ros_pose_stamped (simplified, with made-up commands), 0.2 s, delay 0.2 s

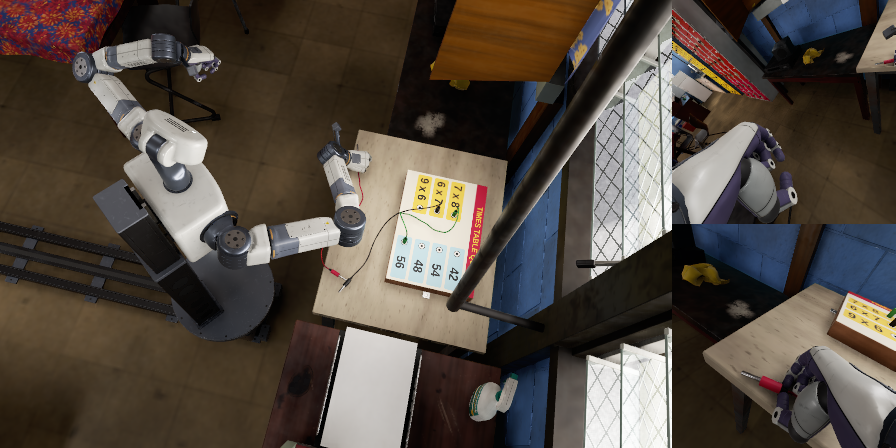R 660 -85 -4, 22 27 -94, 77 -63 0, 0, tips 18 36 106, 18 58 108, 7 44 74, -10 40 66, -21 39 59. L 348 350 292, 0 0 -100, -99 -10 0, 7, tips 17 -31 106, 18 -63 108, 6 -43 74, -10 -41 66, -22 -39 60. Base. Camera -61 -777 1682, 27 29 -92, 78 -63 3
right_pose: {position: {x: 0.6602, y: -0.0851, z: -0.0043}, orientation: {x: -0.890, y: -0.421, z: -0.159, w: 0.077}}
right_gripper: {position: 0.0000}
right_thumb: {thumb_x: 0.0176, thumb_y: 0.0359, thumb_z: 0.1059}
right_index: {index_x: 0.0184, index_y: 0.0581, index_z: 0.1075}
right_middle: {middle_x: 0.0066, middle_y: 0.0437, middle_z: 0.0742}
right_ring: {ring_x: -0.0098, ring_y: 0.0401, ring_z: 0.0658}
right_little: {little_x: -0.0211, little_y: 0.0390, little_z: 0.0593}
left_pose: {position: {x: 0.3484, y: 0.3500, z: 0.2917}, orientation: {x: 0.743, y: -0.669, z: 0.001, w: 0.000}}
left_gripper: {position: 0.0070}
left_thumb: {thumb_x: 0.0172, thumb_y: -0.0313, thumb_z: 0.1061}
left_index: {index_x: 0.0176, index_y: -0.0631, index_z: 0.1083}
left_middle: {middle_x: 0.0061, middle_y: -0.0435, middle_z: 0.0738}
left_ring: {ring_x: -0.0097, ring_y: -0.0405, ring_z: 0.0661}
left_little: {little_x: -0.0216, little_y: -0.0388, little_z: 0.0595}
base: {forward: 0.0000, left: 0.0000, turn_left: 0.000}

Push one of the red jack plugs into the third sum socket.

right_pose: {position: {x: 0.6601, y: -0.0851, z: -0.0060}, orientation: {x: -0.890, y: -0.421, z: -0.159, w: 0.077}}
right_thumb: {thumb_x: 0.0177, thumb_y: 0.0369, thumb_z: 0.1049}
right_index: {index_x: 0.0193, index_y: 0.0533, index_z: 0.1076}
right_middle: {middle_x: 0.0066, middle_y: 0.0438, middle_z: 0.0732}
right_ring: {ring_x: -0.0099, ring_y: 0.0401, ring_z: 0.0653}
right_little: {little_x: -0.0216, little_y: 0.0387, little_z: 0.0595}
left_pose: {position: {x: 0.3488, y: 0.3500, z: 0.2917}, orientation: {x: 0.743, y: -0.669, z: 0.000, w: 0.000}}
left_gripper: {position: 0.0071}
left_thumb: {thumb_x: 0.0172, thumb_y: -0.0312, thumb_z: 0.1061}
left_index: {index_x: 0.0175, index_y: -0.0626, index_z: 0.1082}
left_middle: {middle_x: 0.0060, middle_y: -0.0437, middle_z: 0.0741}
left_little: {little_x: -0.0214, little_y: -0.0388, little_z: 0.0595}
